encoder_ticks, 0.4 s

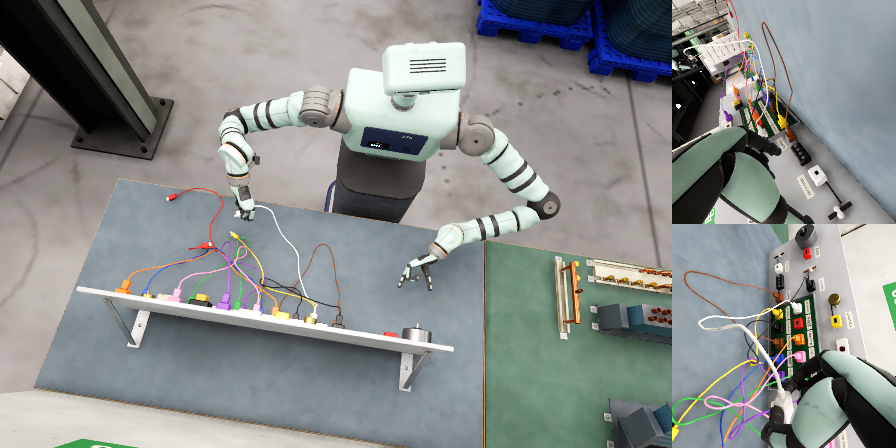R joints 0 60 35 132 104 -108 11, 378 -418 237, 22 -34 -91, 78 62 -4, 6, tips 15 26 91, 15 52 92, 5 38 53. L joints 45 68 -69 127 -14 -39 26, 485 153 114, 92 5 -38, -6 100 -1, 61, tips 13 10 103, 13 -89 104, 5 -37 62. Torso joints 237. Base. Camera 764 -136 1290, -36 0 -93, -15 99 6
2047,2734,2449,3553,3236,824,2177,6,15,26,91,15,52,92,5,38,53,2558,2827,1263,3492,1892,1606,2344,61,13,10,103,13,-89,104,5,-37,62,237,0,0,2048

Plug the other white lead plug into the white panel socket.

2201,2729,2316,3520,3329,856,1980,0,17,47,77,20,29,76,5,38,53,2477,2855,1322,3446,1753,1680,2401,61,13,10,104,13,-89,104,5,-37,62,237,0,0,2048
